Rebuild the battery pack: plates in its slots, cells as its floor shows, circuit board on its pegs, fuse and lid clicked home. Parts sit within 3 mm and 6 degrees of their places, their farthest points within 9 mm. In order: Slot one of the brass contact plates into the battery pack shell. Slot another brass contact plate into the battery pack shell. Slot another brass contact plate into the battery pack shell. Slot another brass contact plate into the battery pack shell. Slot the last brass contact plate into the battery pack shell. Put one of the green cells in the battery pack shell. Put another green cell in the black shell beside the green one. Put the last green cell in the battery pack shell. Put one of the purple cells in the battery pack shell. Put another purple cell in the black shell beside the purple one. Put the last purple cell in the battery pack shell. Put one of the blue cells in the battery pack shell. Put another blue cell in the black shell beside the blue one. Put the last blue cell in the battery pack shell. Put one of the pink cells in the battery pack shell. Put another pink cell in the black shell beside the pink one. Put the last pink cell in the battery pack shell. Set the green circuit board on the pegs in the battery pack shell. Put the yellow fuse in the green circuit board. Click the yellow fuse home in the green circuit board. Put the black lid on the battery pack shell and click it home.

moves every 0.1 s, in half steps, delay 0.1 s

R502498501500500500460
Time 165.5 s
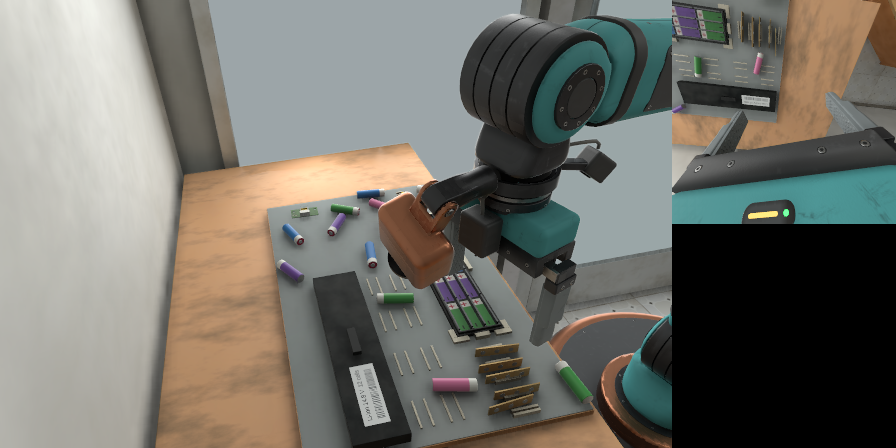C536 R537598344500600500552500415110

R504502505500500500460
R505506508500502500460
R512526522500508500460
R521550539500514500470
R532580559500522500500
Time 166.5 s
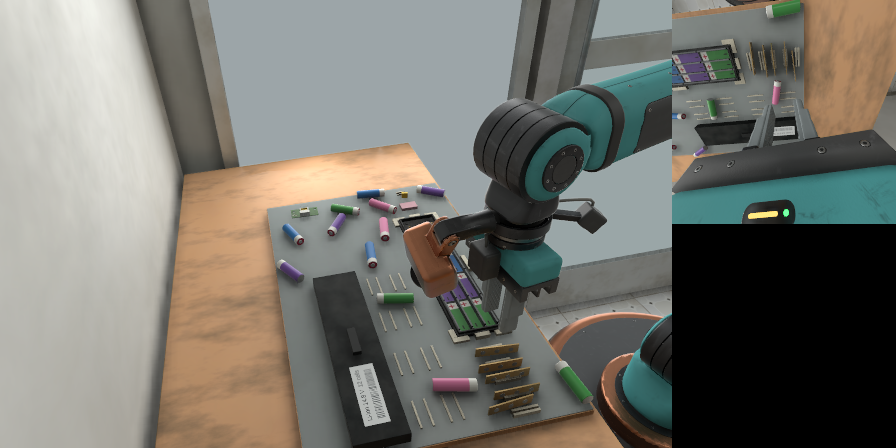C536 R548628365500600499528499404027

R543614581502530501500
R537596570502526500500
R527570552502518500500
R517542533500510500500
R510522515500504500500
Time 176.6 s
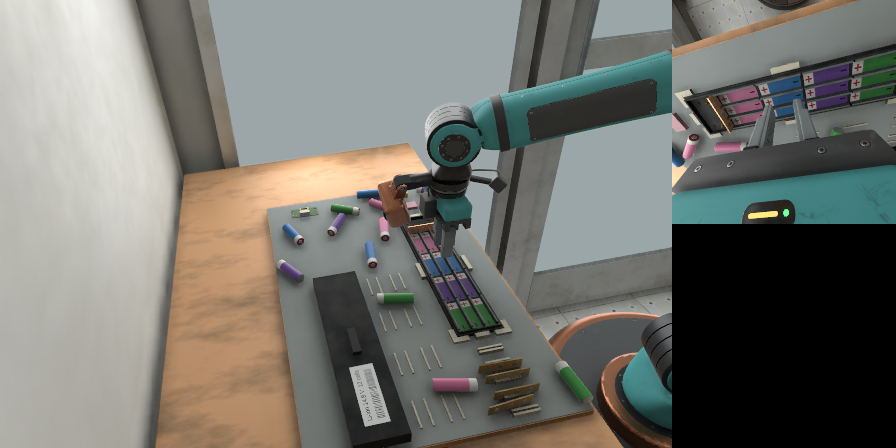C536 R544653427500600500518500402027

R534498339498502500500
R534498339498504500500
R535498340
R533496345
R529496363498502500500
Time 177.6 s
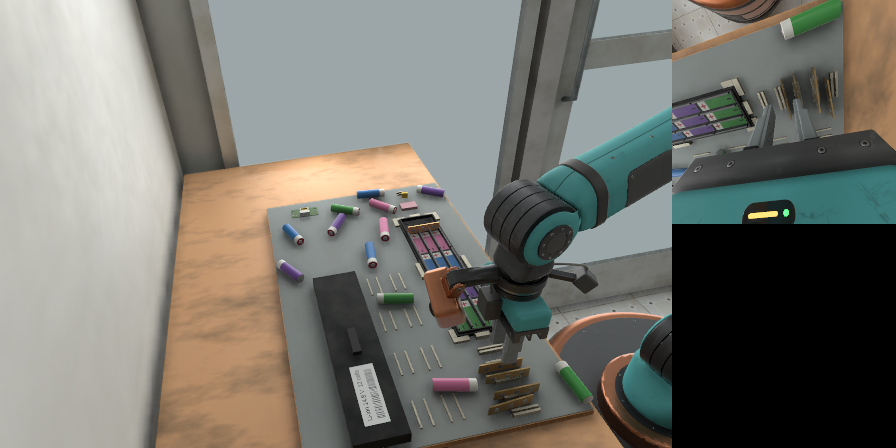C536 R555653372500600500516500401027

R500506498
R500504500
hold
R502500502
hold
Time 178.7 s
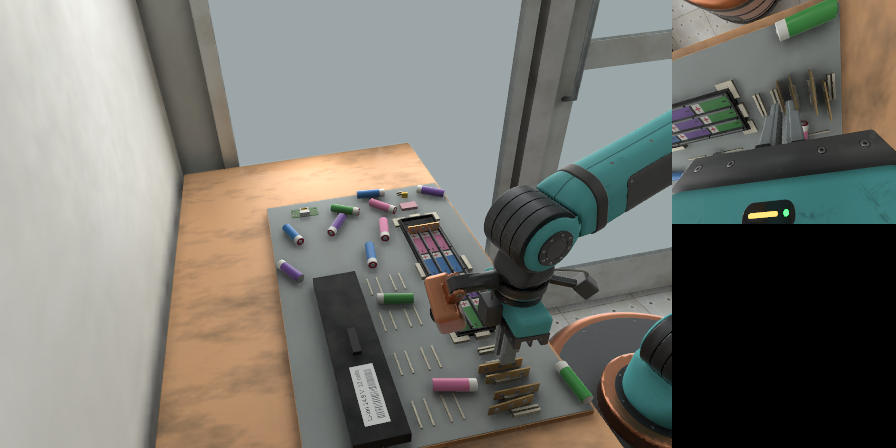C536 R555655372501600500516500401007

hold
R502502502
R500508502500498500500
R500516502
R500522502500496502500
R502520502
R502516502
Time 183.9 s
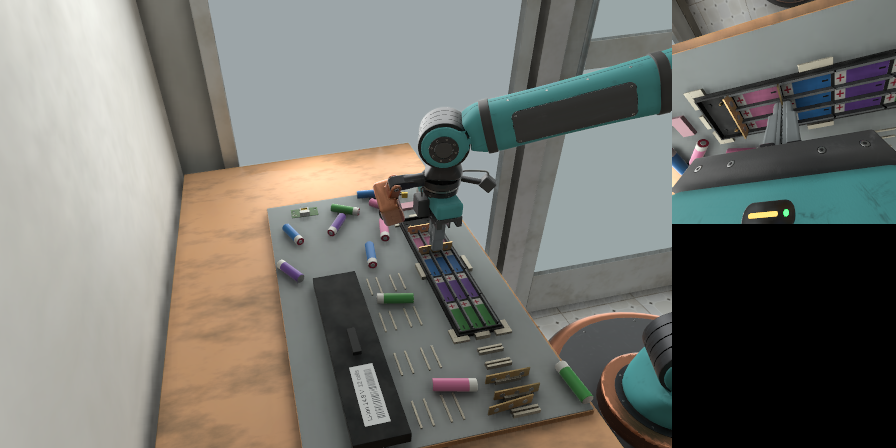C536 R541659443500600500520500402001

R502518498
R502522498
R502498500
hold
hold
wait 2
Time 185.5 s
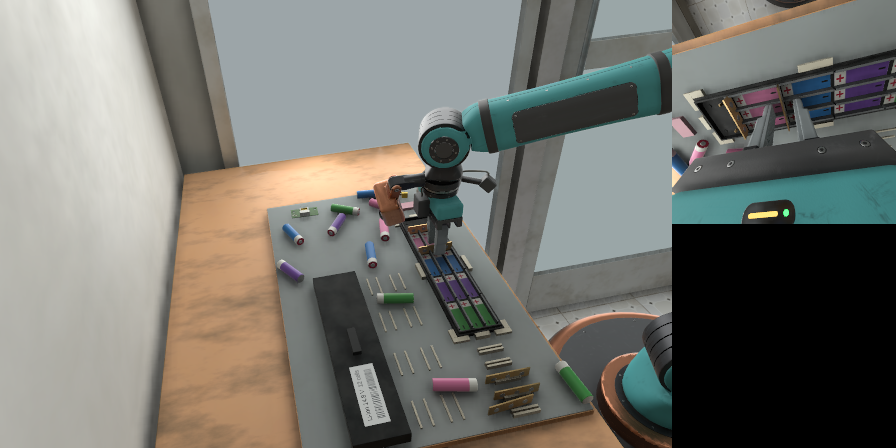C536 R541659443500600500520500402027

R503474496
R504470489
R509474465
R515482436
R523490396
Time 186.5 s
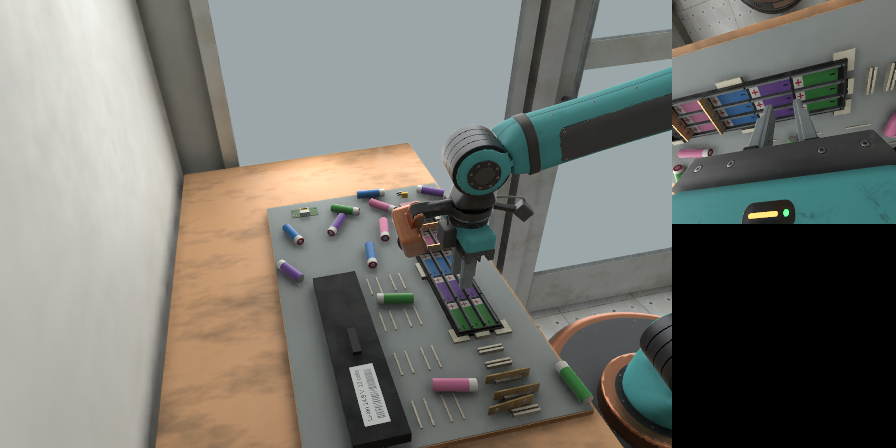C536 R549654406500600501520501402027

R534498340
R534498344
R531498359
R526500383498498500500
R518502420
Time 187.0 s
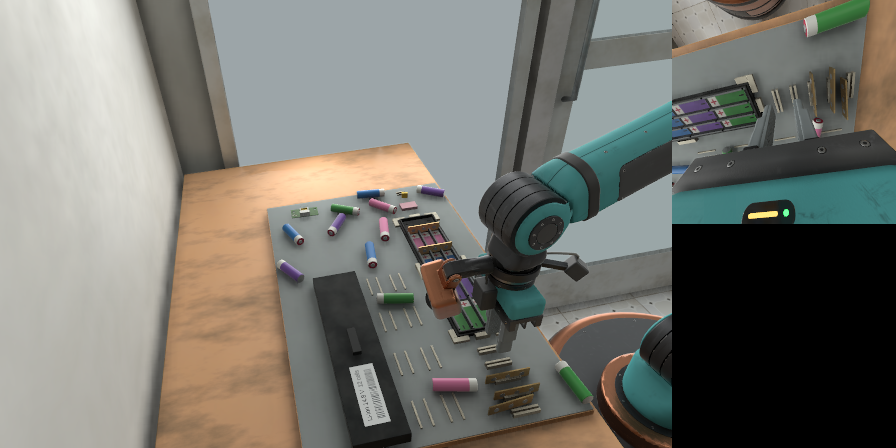C536 R556654374500600501520501402027

R512506453
R506506481
R503506495
hold
hold
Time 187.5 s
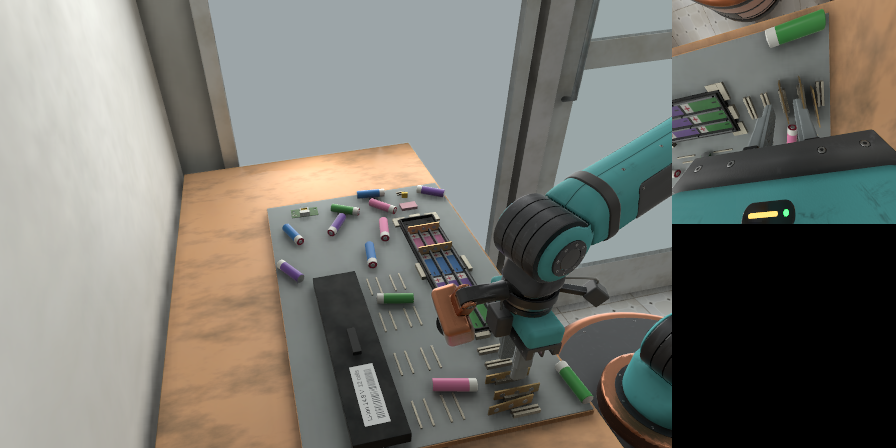C536 R557655368500600500521500402027

hold
R500502500500502500485
R500508500
R500514500
R500518500
R502518500
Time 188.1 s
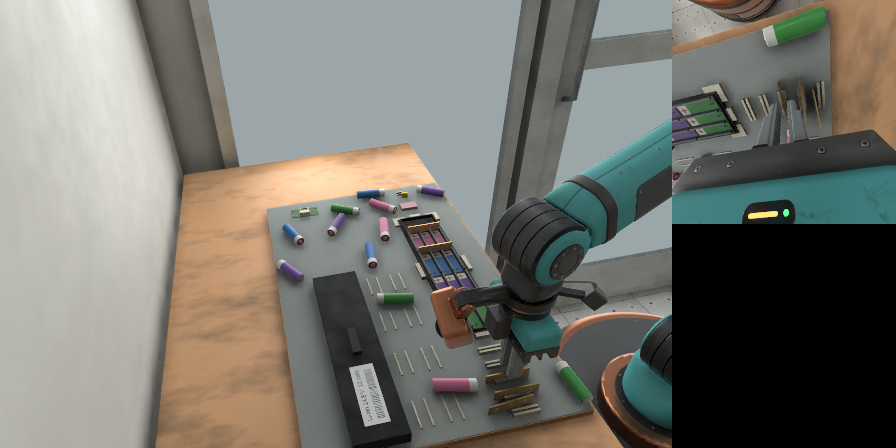C536 R557657368500600500520500402012

R502514500
hold
hold
hold
R502498502500502500488
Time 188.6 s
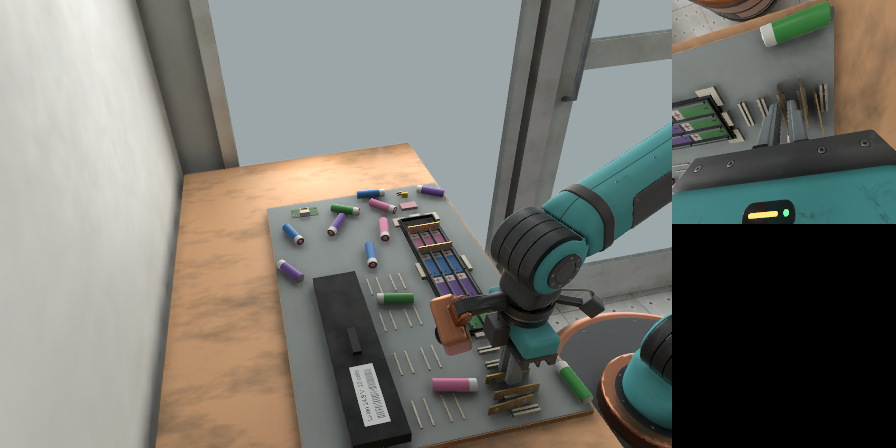C536 R557660368500600500520500402012

hold
hold
hold
hold
R502492500
R502484500
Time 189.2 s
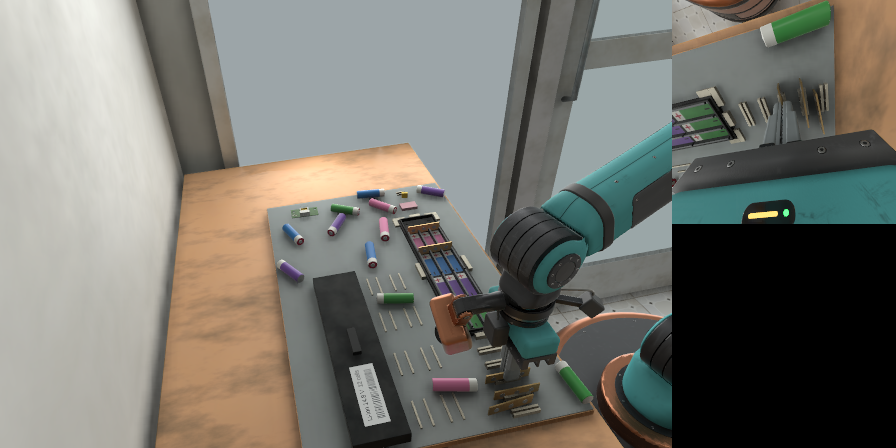C536 R557659368500600500519500402001

R500472500
R499464504
R497464516
R495470536
R488482573
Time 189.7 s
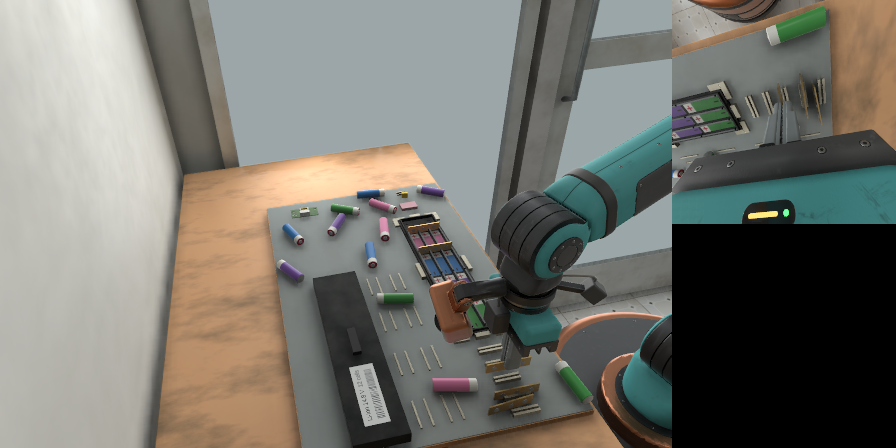C536 R556653370500600500519500402001

R481490606500498500500
R475496638
R472498651
R470498659
R470498659
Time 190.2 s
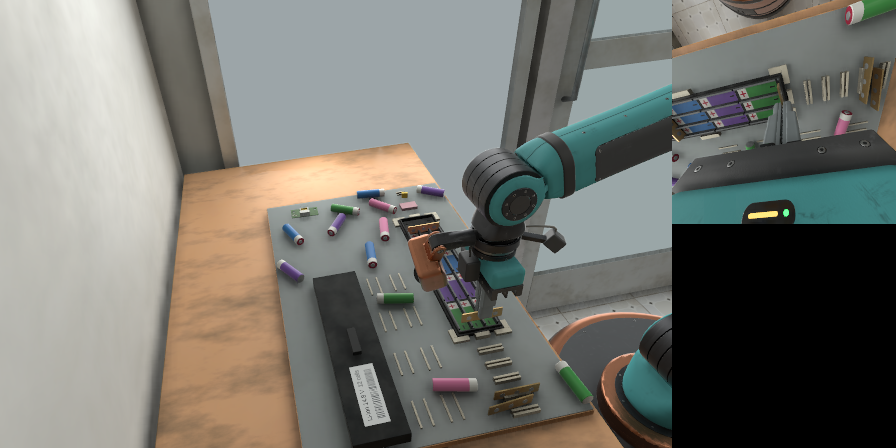C536 R550652398500600499520499402001

R472498649
R477498634
R484502599
R491504565
R496510532
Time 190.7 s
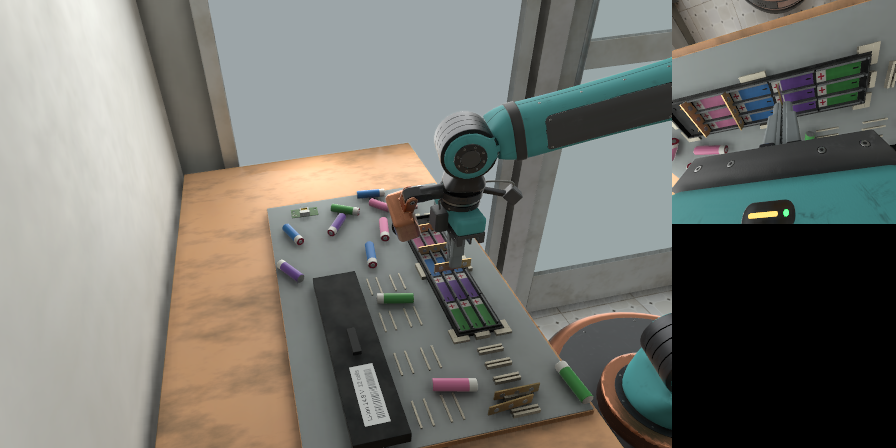C536 R545653425500600499520499402001

R500514512
R502514502
R502512500
hold
hold
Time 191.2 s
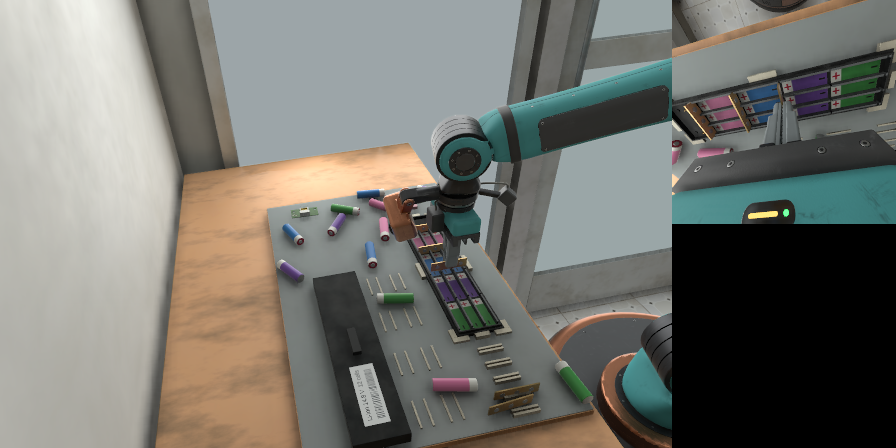C536 R545656426500600500520500402001

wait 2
R502498498
R504500499
R504502499
R504506499
R502508500
R502510500
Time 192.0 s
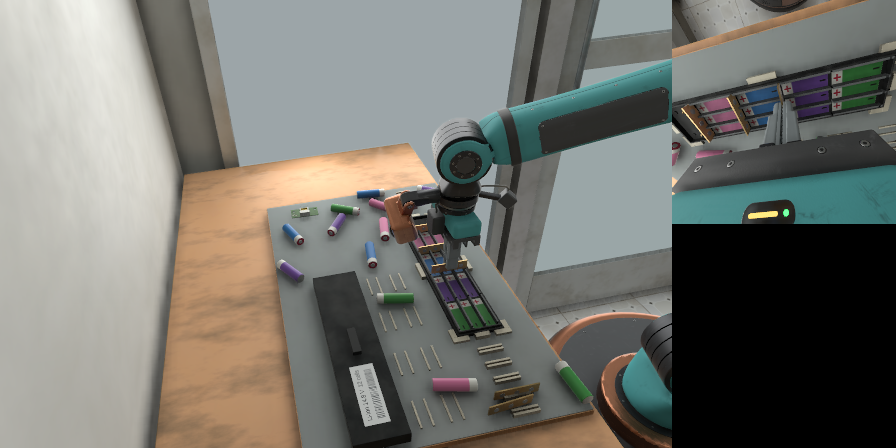C536 R545657426500600500520500402001

R502512500
R502514500
R504518501
R504516499
R504518499
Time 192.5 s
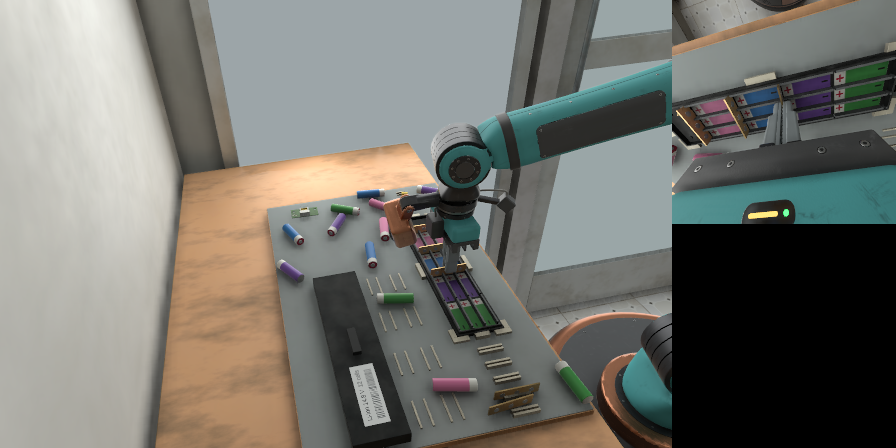C536 R545659426500600500520500402001

R504520499
R504522501
R502498500
hold
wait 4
R504498499500500500526
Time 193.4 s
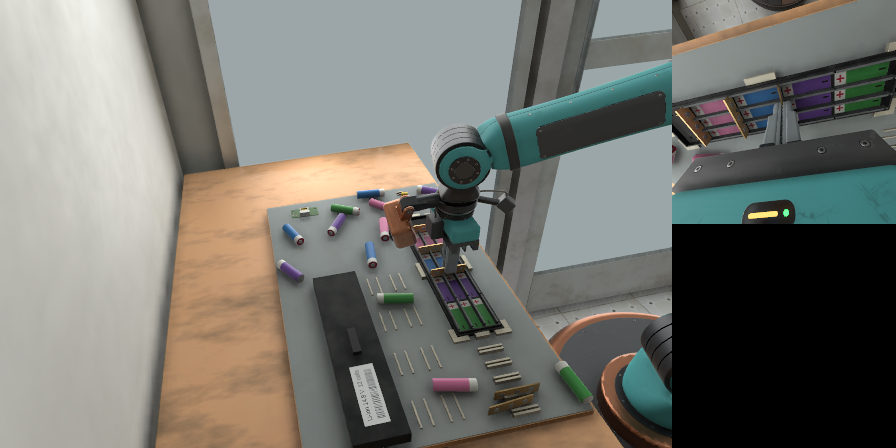C536 R545659426500600500520500402001

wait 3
R502498500
hold
hold
R502492500
R502484500
R503476496
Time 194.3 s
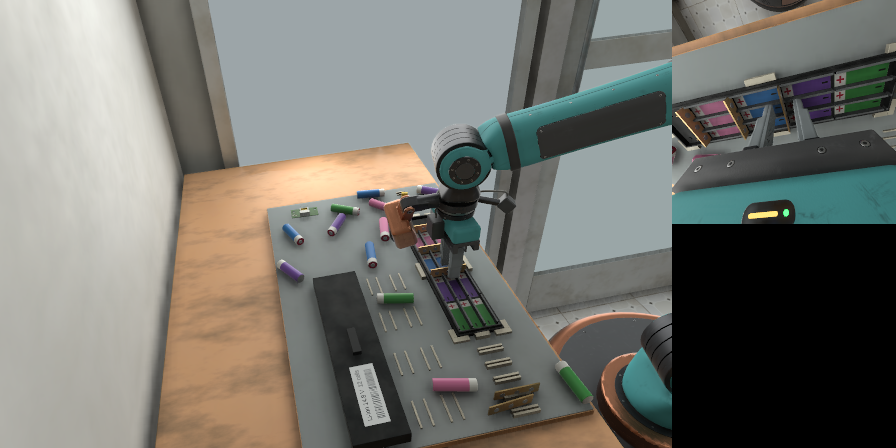C536 R545659426500600500520500402027

R504470491500498502500
R506474469
R510480443
R514490405500498500500
R516494377500496500500
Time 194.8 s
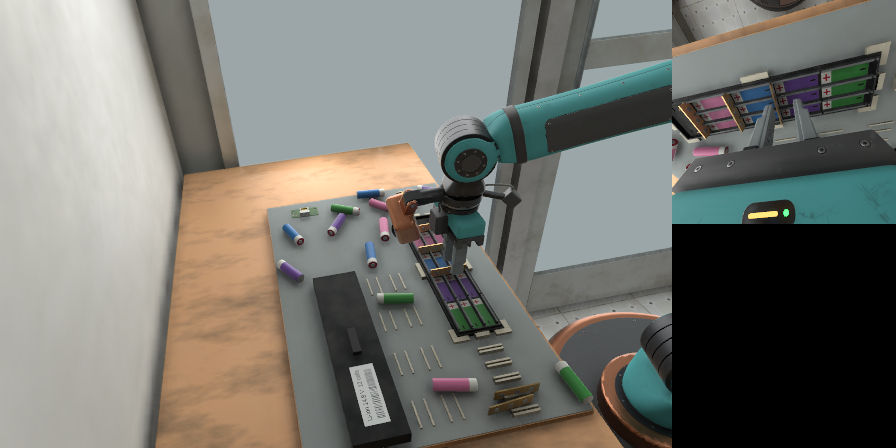C536 R546654420500600500521500402027

R518496355500494500500
R521498347500494500500
R522498343498494500500
R521498343
R521498342498496500500
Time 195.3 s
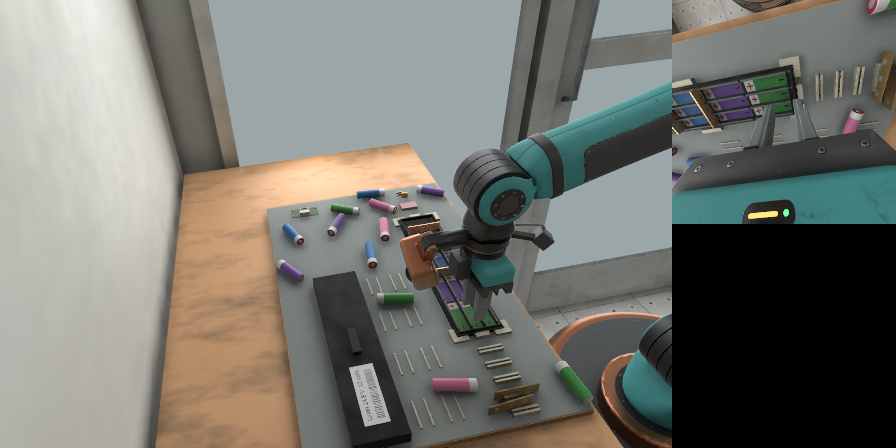C536 R550653388500600501525501403027

R521498346498496500500
R518498366498496499500
R515498392498496499500
R509500430
R505500460
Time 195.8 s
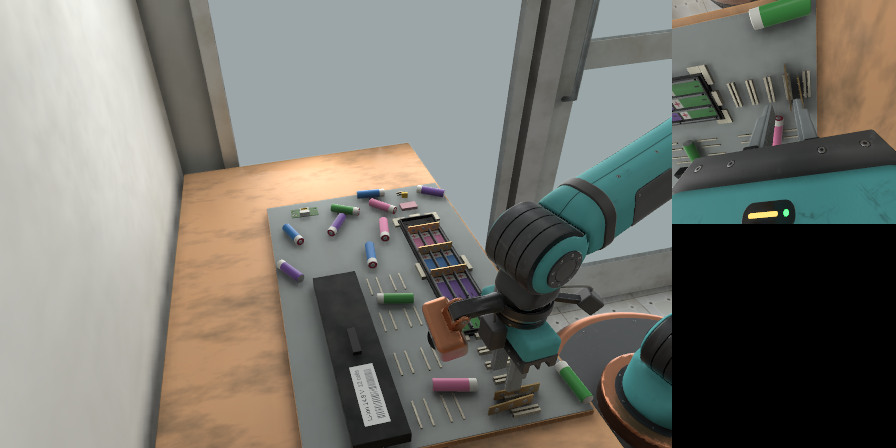C536 R553654358500600501528501404027

R502502486
R501504496
R502506501
hold
R502502501
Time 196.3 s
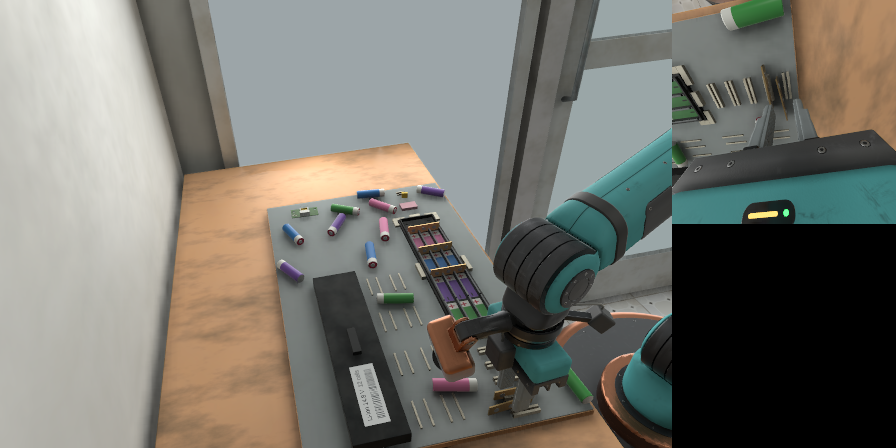C536 R554655355500600500528500404027

hold
hold
R502498501499500502482
hold
hold
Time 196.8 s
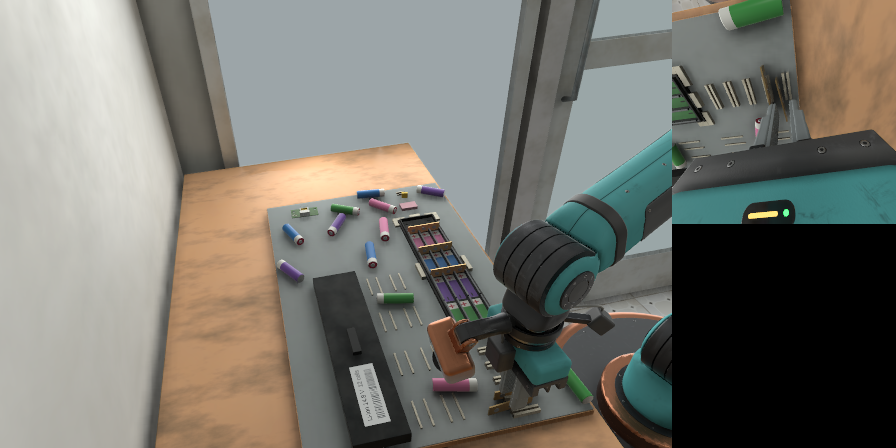C536 R554655355499600500528500404007

hold
R499500502
R499504502
R499512502
R499518502500498500500
R499520502
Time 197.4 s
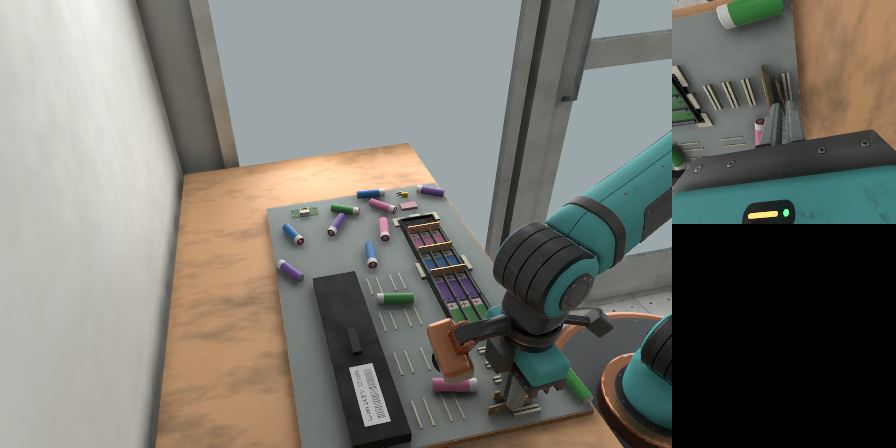C536 R553657355499600500528500404007

R499518502
R502512501
hold
R502500501
hold
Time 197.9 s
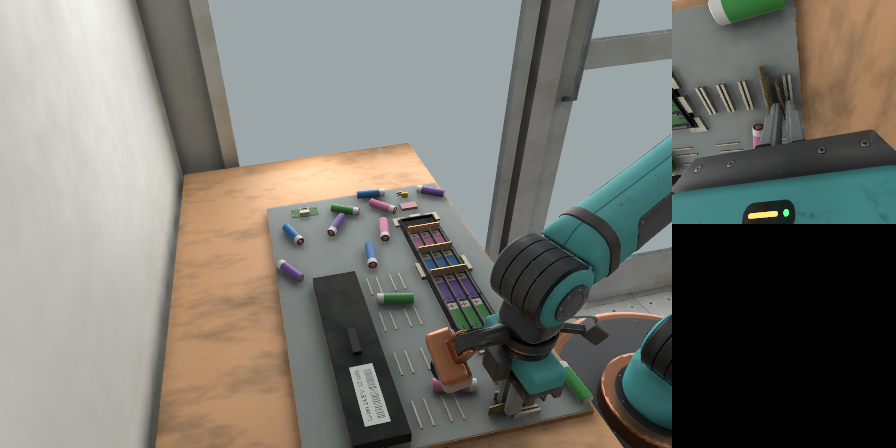C536 R553660355499600500529500404007

hold
hold
R502498501500500500493
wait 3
R502496501
R502490501
R502484501
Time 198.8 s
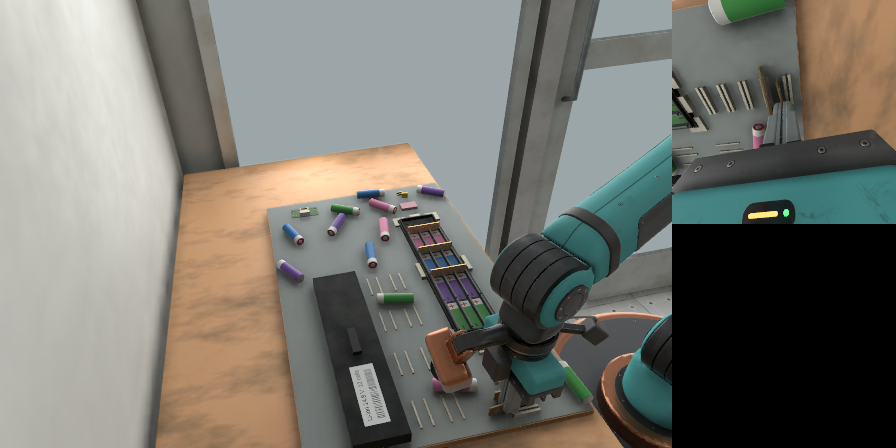C536 R553660355499600500529500404001

R501474502
R501466504
R500464515
R498470529498502499500
R494480563500504500500
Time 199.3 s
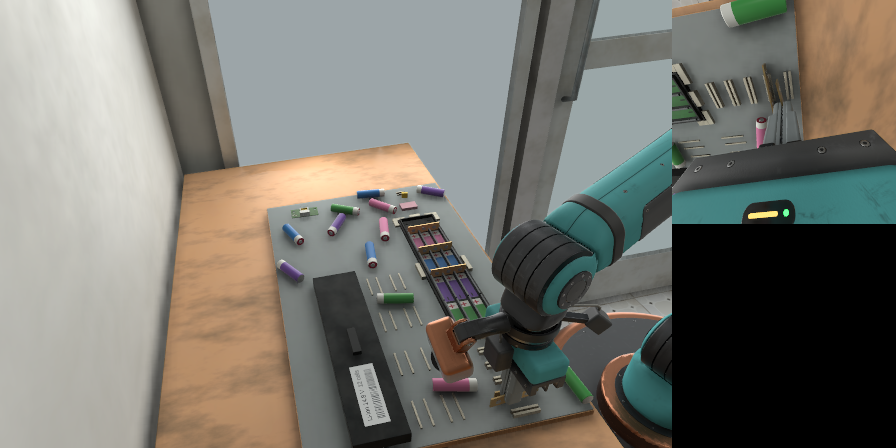C536 R553654356499600500529500404001

R491490595500506500500
R488496628500506500500
R485498645500506500500
R484498655500506500500
R483498655502506500500
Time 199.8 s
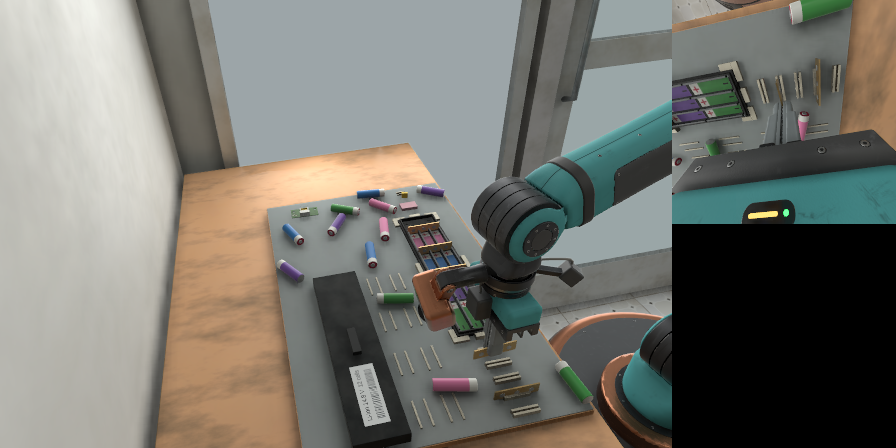C536 R550653380500600499525499403001

R485498643502506500500
R488500622502506500500
R492502588
R496506554
R499510526
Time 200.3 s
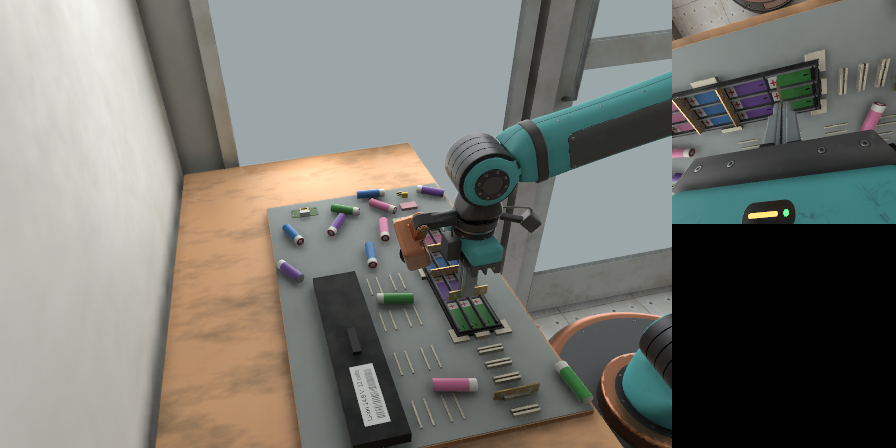C536 R547653407500600499521499402001

R500514508
R502514502
R502510500
R502504500
hold
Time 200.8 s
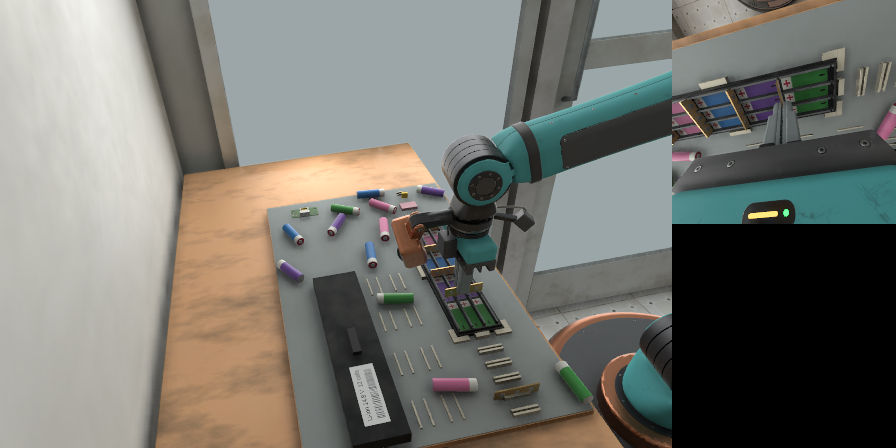C536 R547656409500600499521499402001

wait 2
R502500498502502500500
hold
R502504498
R504508501
R504512501
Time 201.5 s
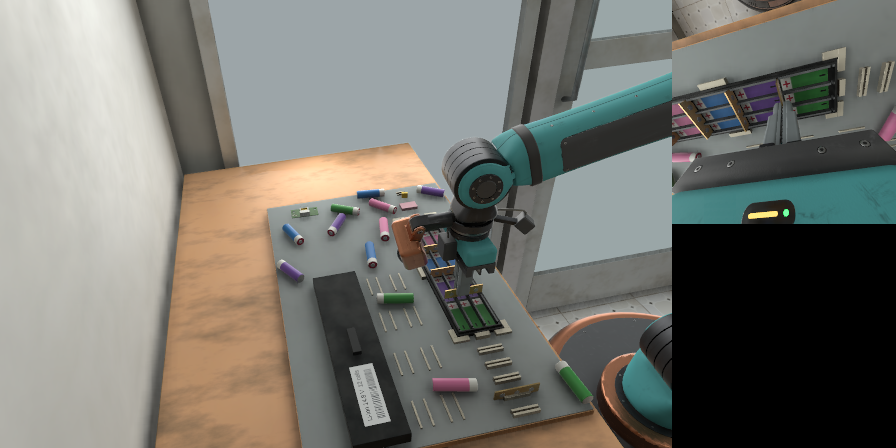C536 R547657409500600500520500402001

R502512500
R502514500
R502516500
R504516501
R504516501
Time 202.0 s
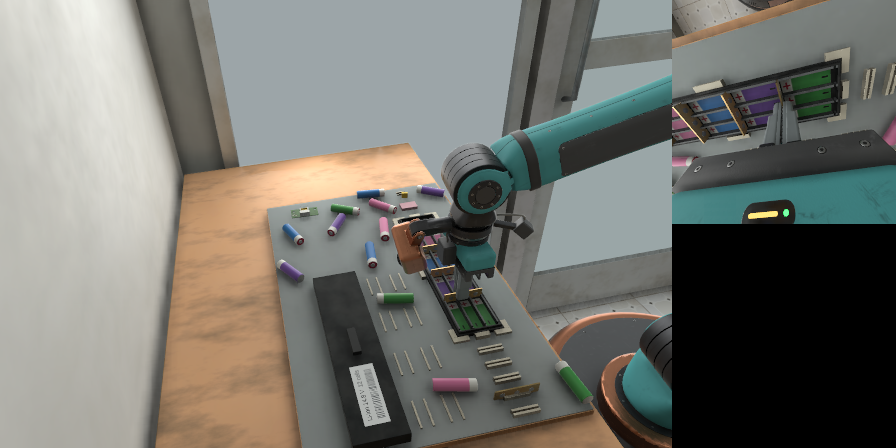C536 R547659409500600500520500402001

R504518501
R504522501
R502498500500500500500
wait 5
R504498501500500500526
hold
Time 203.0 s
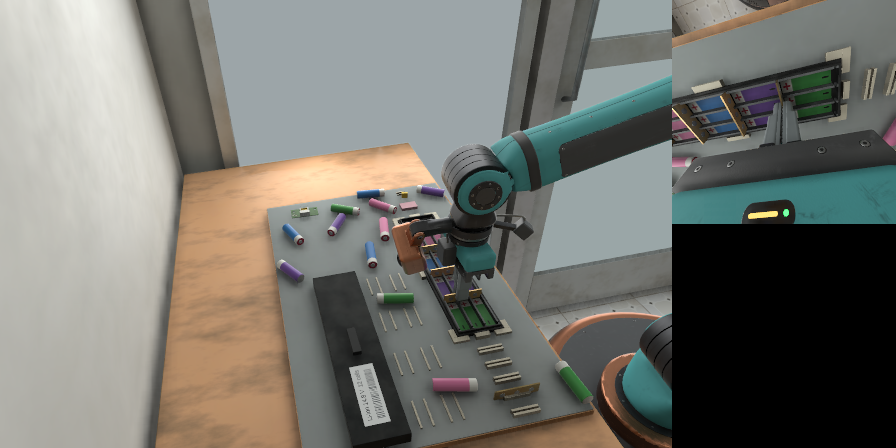C536 R547659409499600500520500402001

hold
hold
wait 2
R502492500
R502484498
R503474496
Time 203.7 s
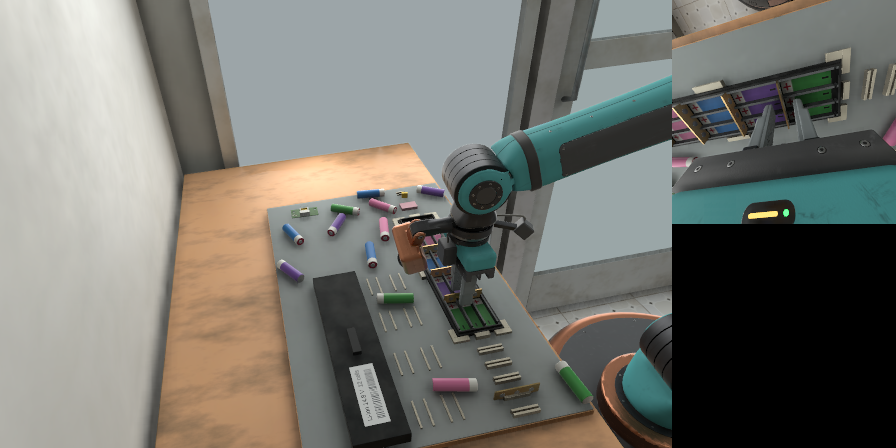C536 R547658409499600500520500402027

R505470487
R509472463
R518480432500500498500
R525488395
R533494366
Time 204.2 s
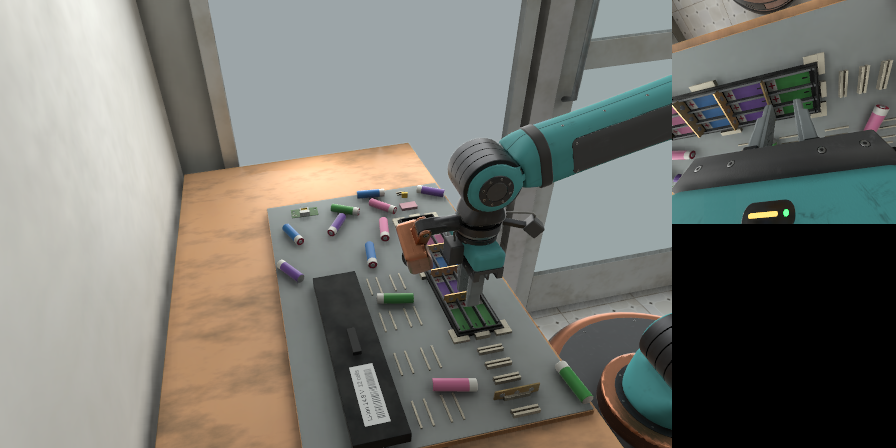C536 R549654399500600501520501402027

R537496348498500500500
R540498345
R535498358
R529500379
R521502418
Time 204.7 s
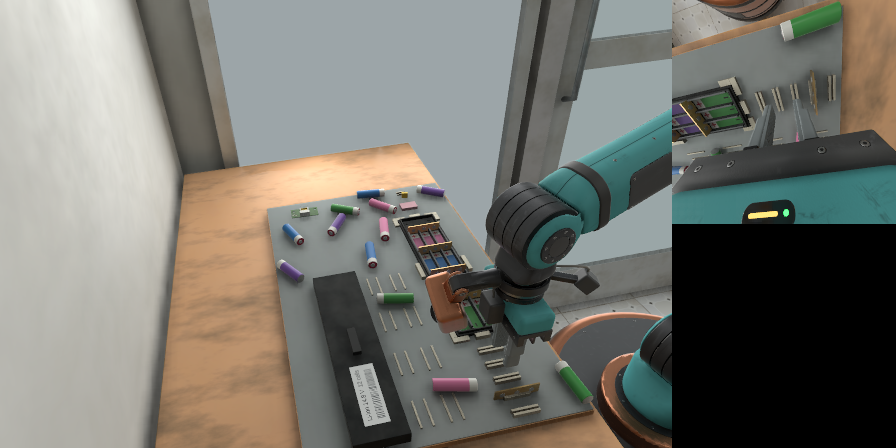C536 R557653367500600501520501402027

R512506451
R506506481
hold
R502502500
hold
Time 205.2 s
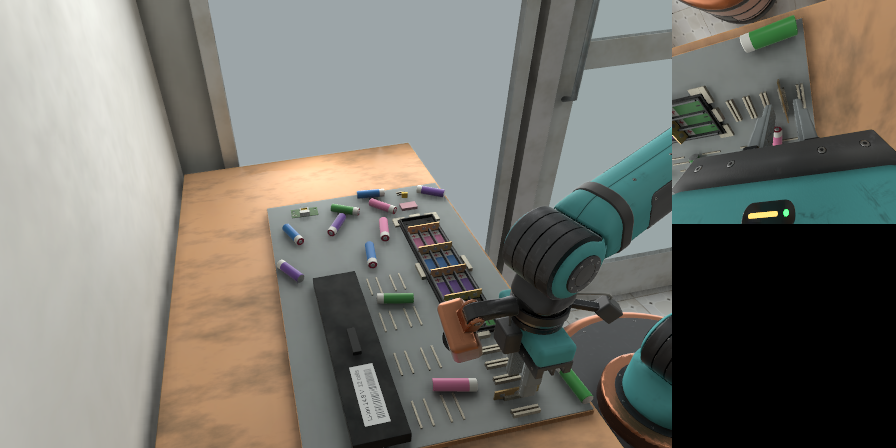C536 R558655361500600500520500402027

hold
hold
R502502500500500500485
R502508502
R500516502
R500520502
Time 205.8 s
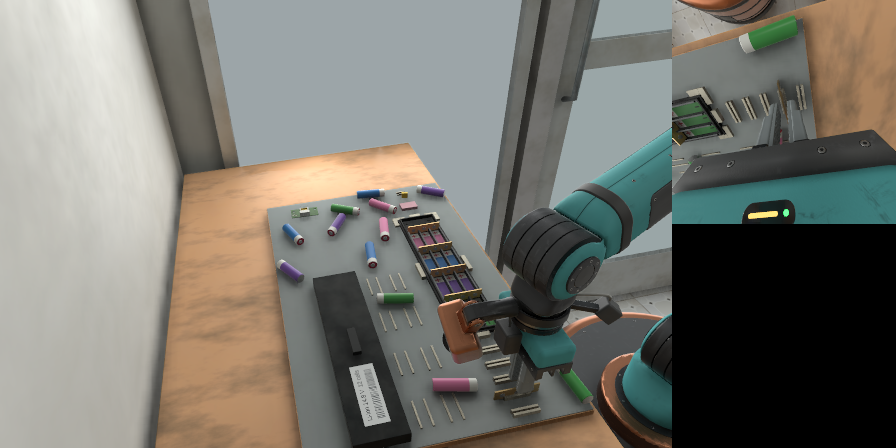C536 R558656361500600500520500402012

R502518500
R502514500
R502508500
hold
hold
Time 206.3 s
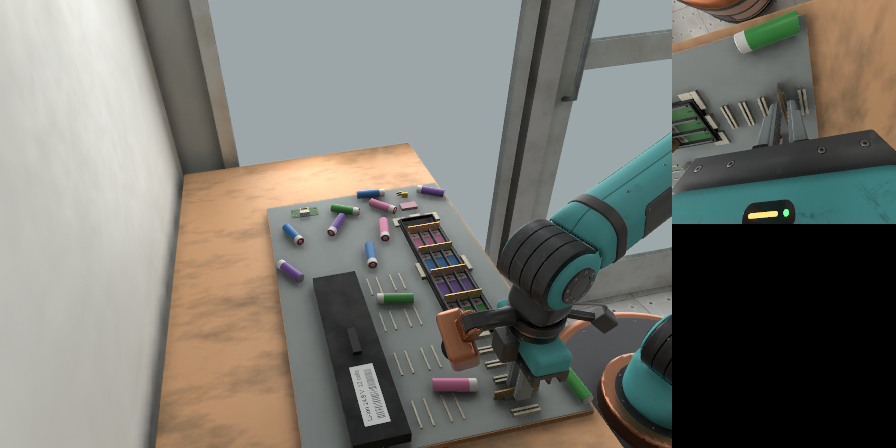C536 R558660361501600500520500402012

hold
R502498500500500500488
hold
hold
hold
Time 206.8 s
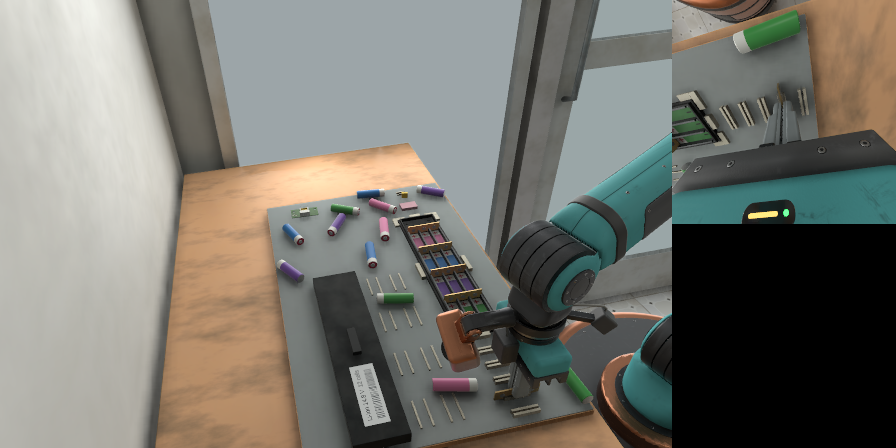C536 R558660361501600500520500402001

R502496502
R502490502
R502482500
R502472500
R501464504
R498464520
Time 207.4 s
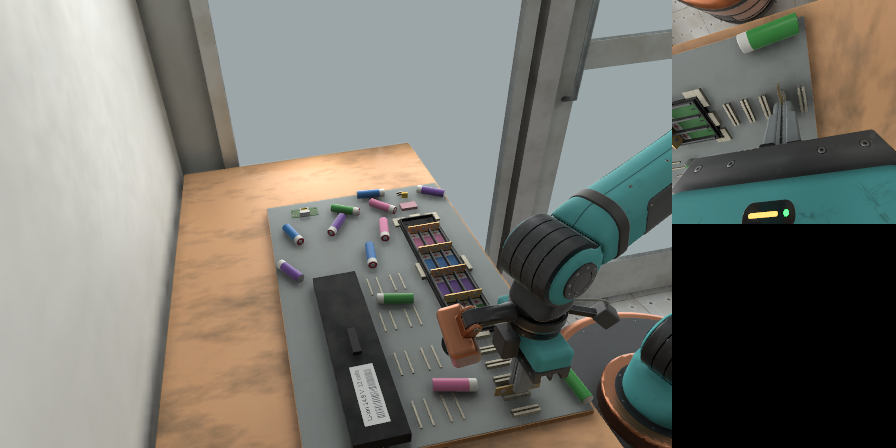C536 R558656361501600500520500402001

R494470540
R487482575
R480490606
R476496626
R476498626
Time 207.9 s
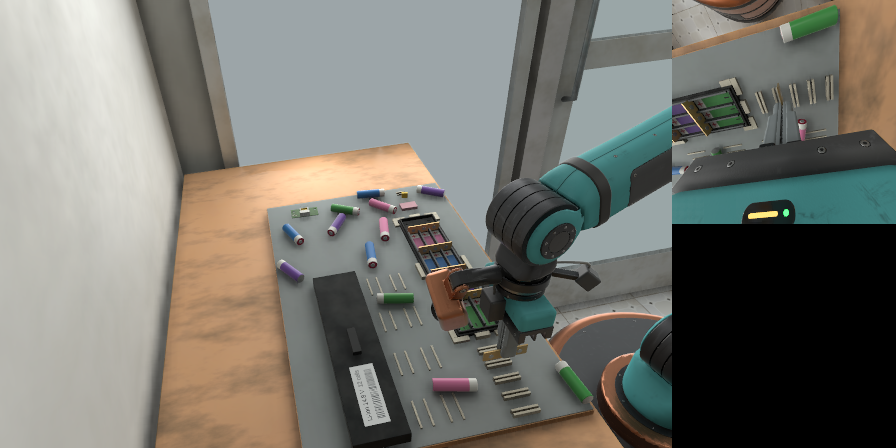C536 R555652378501600499520499402001

R482502600
R488506569
R495512536
R499514514
R501514504
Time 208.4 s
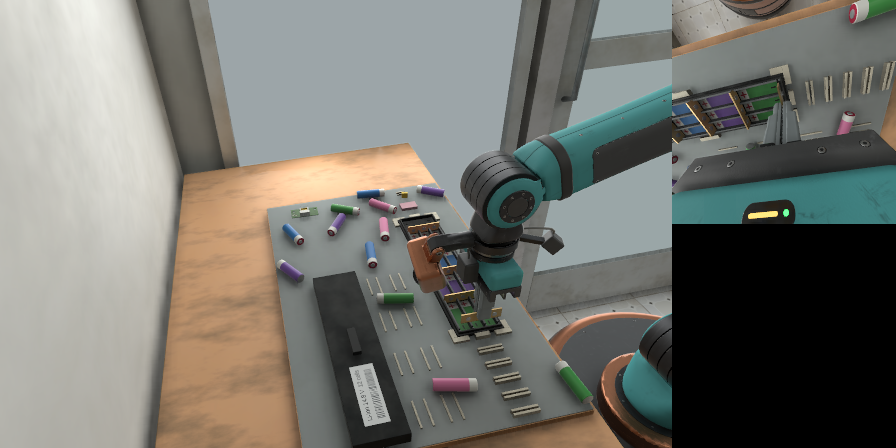C536 R552654392501600500520499402001

R502510500
hold
hold
hold
R502498500500498502500
R502500500
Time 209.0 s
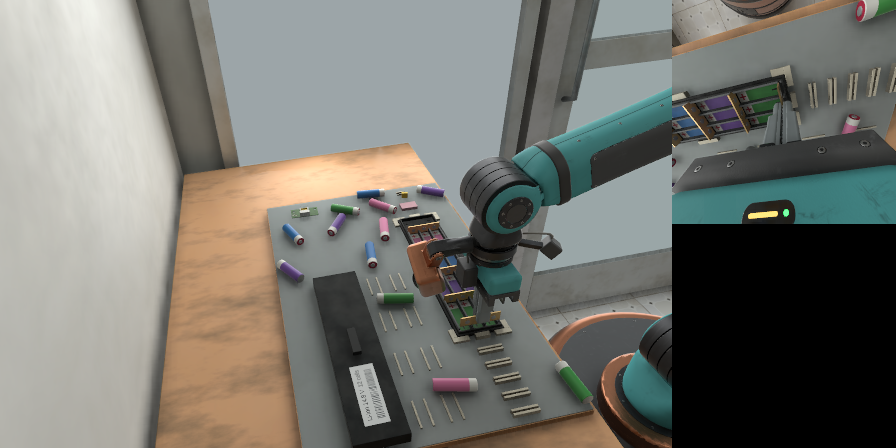C536 R552656393500600500520500402001

R504502501
R504506501
R504508499
R502510498
R502512500
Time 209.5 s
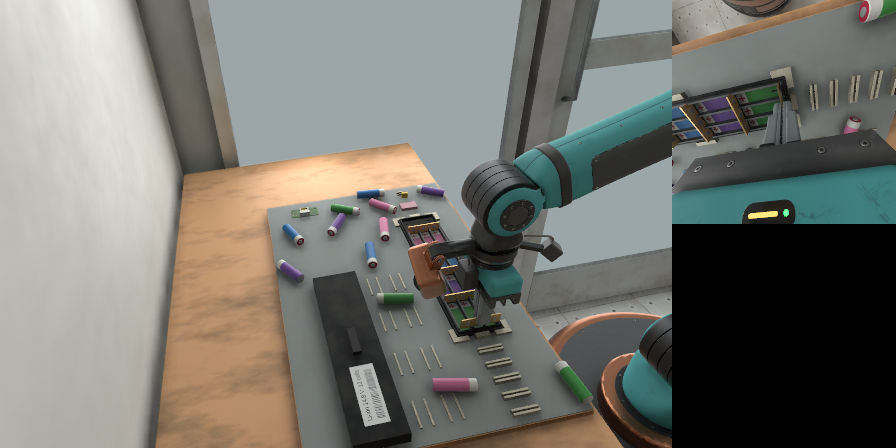C536 R552657392500600500521500402001

R502514500
R502516500
R502514500
R502514500
R502518500
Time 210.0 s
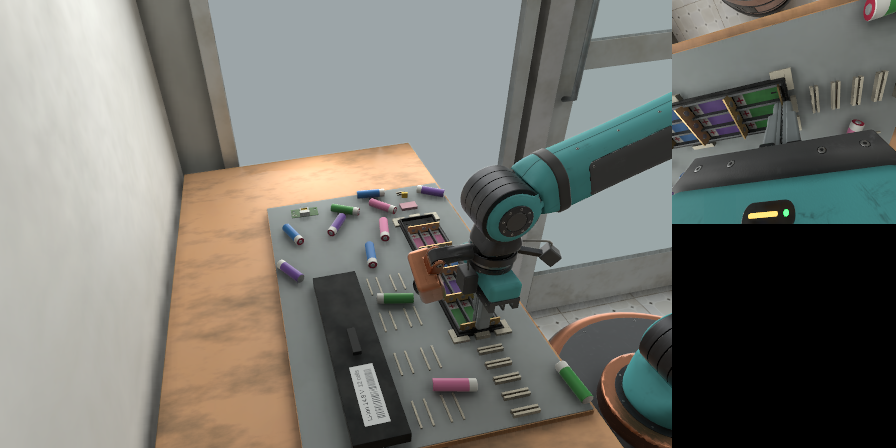C536 R552659392500600500521500402001

R502522500500500502500
R502498500500500500500
hold
R502498500500500502500
hold
hold
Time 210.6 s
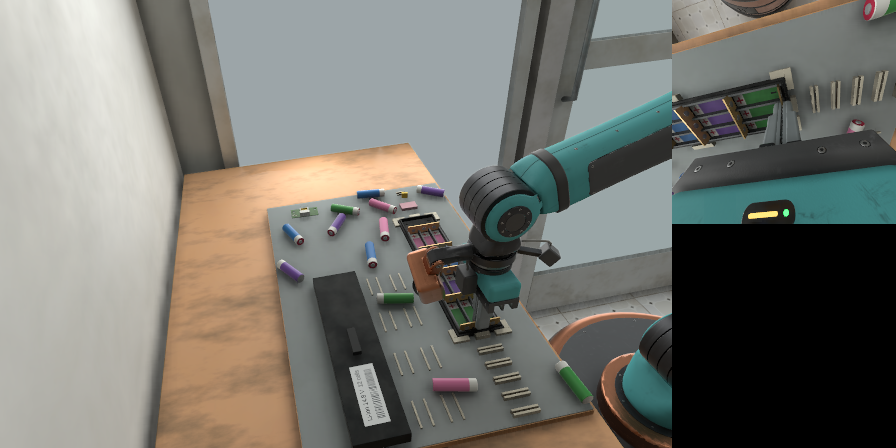C536 R552659392500600500521500402001

hold
R502498500500500500526
R502498500500500502500
hold
hold
